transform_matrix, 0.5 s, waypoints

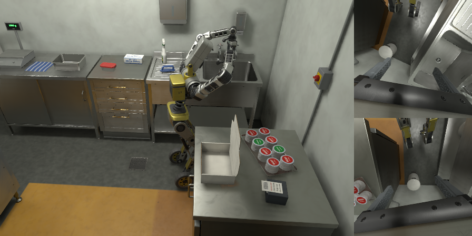R 320 -119 294, 0 0 -100, 0 100 0, 110. L 462 212 362, 0 0 -100, 0 100 0, 110. Base. Camera -435 -1952 1308, 15 80 -59, 98 -19 0
right matrix: -1.000 0.000 0.000 0.320 0.000 1.000 0.000 -0.119 0.000 0.000 -1.000 0.294; gripper: 0.110
left matrix: -1.000 -0.001 -0.002 0.462 -0.001 1.000 0.000 0.212 0.002 0.000 -1.000 0.362; gripper: 0.110
base: 0.000 0.000 0.000

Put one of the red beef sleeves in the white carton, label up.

left matrix: -1.000 -0.001 0.000 0.461 -0.001 1.000 -0.001 0.212 0.000 -0.001 -1.000 0.362
base: 0.119 -0.015 -0.235
